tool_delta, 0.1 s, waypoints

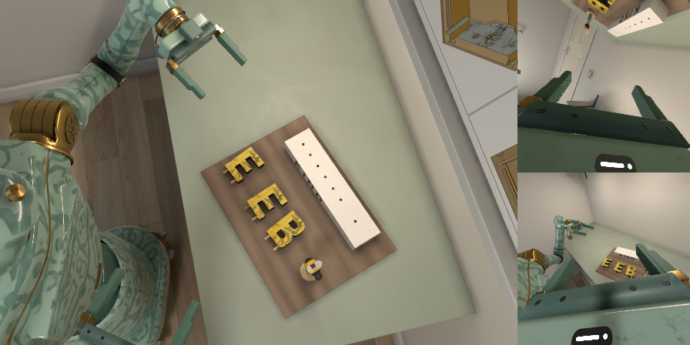R -163 681 59, 38 24 90, 92 -3 -38, 110. L -96 826 499, 68 29 -67, 65 18 74, 110. Base. Camera 1090, -2 94 33, 100 2 0

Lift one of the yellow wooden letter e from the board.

hold
